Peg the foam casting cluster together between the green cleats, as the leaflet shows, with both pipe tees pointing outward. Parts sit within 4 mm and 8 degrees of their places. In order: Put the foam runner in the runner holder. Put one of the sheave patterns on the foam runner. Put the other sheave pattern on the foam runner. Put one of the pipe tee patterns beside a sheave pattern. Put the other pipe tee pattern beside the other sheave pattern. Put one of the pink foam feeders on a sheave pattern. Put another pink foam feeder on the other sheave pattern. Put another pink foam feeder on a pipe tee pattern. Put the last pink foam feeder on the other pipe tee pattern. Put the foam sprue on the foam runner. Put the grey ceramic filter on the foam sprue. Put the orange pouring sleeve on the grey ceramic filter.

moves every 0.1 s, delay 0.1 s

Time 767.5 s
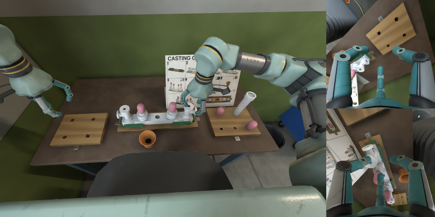C554 R539610332500600501428500430052t500466647i529517647m471517647e607558312 L403591322500600500400500508063t500540646i534481646m466480646e360546268 E497553

R570516477
R572516481
R572517485
R573517489
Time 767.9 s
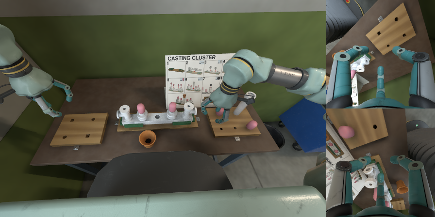C554 R561615326500600500428500430052t500466647i529517647m471517647e624559294 L403591322500600500400500508063t500540646i534481646m466480646e360547268 E497553

R574517493
R574516497
R574516500
R574516503
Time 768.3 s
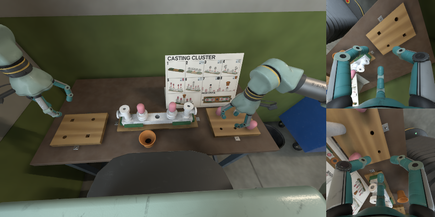C554 R584621325499600500428500430052t500466647i529517647m471517647e635559277 L403591322500600500400500508063t500540646i534481646m466480646e360547269 E497553

R573516506
R569514508
R563513508
R548509506
